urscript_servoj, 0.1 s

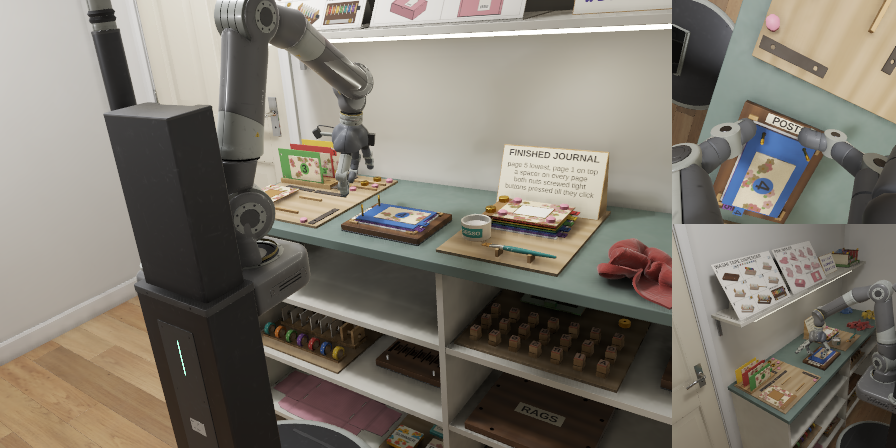R joints 29 7 30 119 -10 64 -42, 486 41 933, 0 16 -99, 93 35 6, 46, tips 0 -44 170, 30 125 157, 0 25 160, -30 124 157. Torso joints 632. Base. Camera -722 -909 1435, 71 60 -37, 61 -79 -11
servoj([0.5004, 0.1199, 0.5184, 2.0760, -0.1752, 1.1247, -0.7309])
rq_move(179)
set_thumb([0.000, -0.044, 0.170])
set_index([0.030, 0.125, 0.157])
set_middle([0.000, 0.025, 0.160])
set_ring([-0.030, 0.124, 0.157])
set_torso([0.632])
set_base([0.000, 0.000, 0.0000])

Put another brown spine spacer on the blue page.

servoj([0.5329, 0.1394, 0.6412, 2.0948, -0.2357, 1.0747, -0.8603])
rq_move(201)
set_thumb([0.000, -0.033, 0.158])
set_index([0.030, 0.124, 0.157])
set_middle([0.000, 0.021, 0.161])
set_base([0.000, 0.000, -0.0002])
